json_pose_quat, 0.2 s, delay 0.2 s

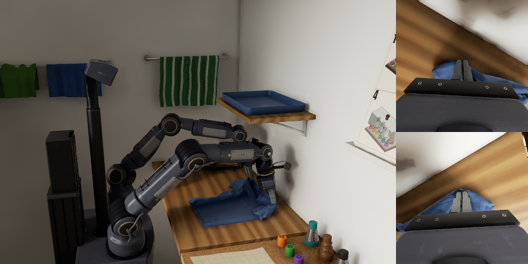R 658 -175 51, 28 0 -96, -37 -92 -11, 2. L 659 86 50, 28 0 -96, 35 -93 10, 3. Base. Camera 49 -1439 729, 22 94 -27, 97 -23 -1
{"right": {"position": [0.658, -0.175, 0.051], "rotation": [0.028, -0.971, 0.193, -0.138], "gripper": 0.002}, "left": {"position": [0.659, 0.086, 0.050], "rotation": [0.027, 0.973, 0.186, 0.137], "gripper": 0.003}, "base": [0.000, 0.000, 0.000]}

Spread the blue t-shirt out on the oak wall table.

{"right": {"position": [0.652, -0.175, 0.070], "rotation": [0.025, -0.973, 0.179, -0.142]}, "left": {"position": [0.653, 0.087, 0.068], "rotation": [0.025, 0.975, 0.170, 0.142], "gripper": 0.001}}
